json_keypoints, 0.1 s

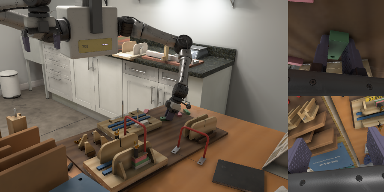R 465 -399 519, 0 0 -100, 0 100 0, 94. L 414 295 32, -16 -30 -94, 88 -48 0, 24. Base. Camera 1436 -668 698, -74 56 -36, 60 80 3
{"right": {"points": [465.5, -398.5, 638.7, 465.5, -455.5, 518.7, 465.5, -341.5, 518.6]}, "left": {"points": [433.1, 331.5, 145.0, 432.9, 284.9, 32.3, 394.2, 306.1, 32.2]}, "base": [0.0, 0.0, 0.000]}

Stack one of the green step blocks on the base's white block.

{"left": {"points": [433.3, 330.5, 150.1, 422.9, 289.4, 37.3, 404.5, 299.6, 37.3]}, "base": [-0.1, 0.0, 0.000]}
